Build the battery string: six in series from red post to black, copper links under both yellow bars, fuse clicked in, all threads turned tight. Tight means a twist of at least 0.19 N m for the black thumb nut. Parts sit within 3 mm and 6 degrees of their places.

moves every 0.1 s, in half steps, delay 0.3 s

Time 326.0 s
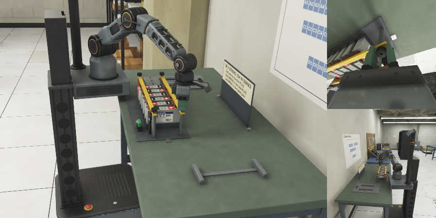C525 R530653578500600500472500404025e475573635

R501502498499600502500
R501502498499600502500
R501502498499602502500
R501502498499598502510
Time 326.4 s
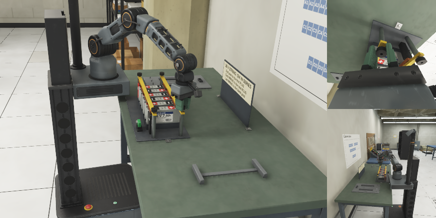C525 R530653578500600501415501448025e474573634

R501502498499582502503
R501502498499560502500
R501502498500532500500
R500500500500512500500
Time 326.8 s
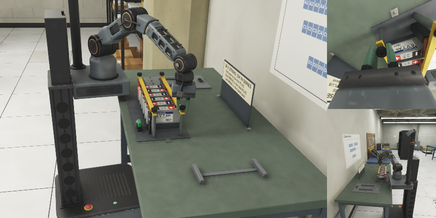C525 R530653578500600501401500513026e474573634

hold
hold
hold
hold
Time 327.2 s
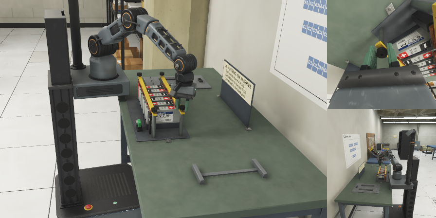C525 R530653578500600501404500528028e475573634

R506502500
R512504501
R514504518
R515504535
R507504533
R496502515
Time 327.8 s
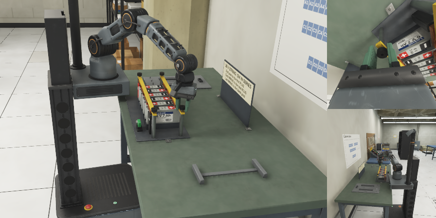C525 R531653578500600501404499528029e475573635

R485500487
R479500465
R480500453
R482500451
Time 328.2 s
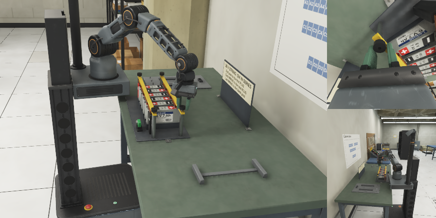C525 R531654583500600500404500528028e475571637

R493500465
R506500485
R517500513
R521500535
